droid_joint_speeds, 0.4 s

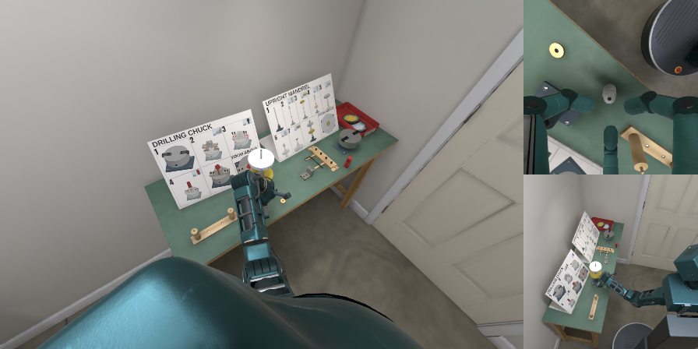R joints -58 23 81 -33 -81 -123, 377 362 64, 0 0 -100, -100 -1 0, 40, tips 0 -31 137, 23 13 135, -23 13 135. Torso joints 717. Base. Head 46 52. Camera 82 54 825, 42 44 -79, 72 -69 0

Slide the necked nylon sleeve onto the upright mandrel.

[0.00, 0.00, -0.05, 0.00, 0.04, 0.03, 0.71, 0.000, 0.003, 0.000, 0.009, 0.005, 0.006, -0.009, 0.005, 0.006, 0.000, 0.000, 0.000, 0.000, 0.00, 0.00]
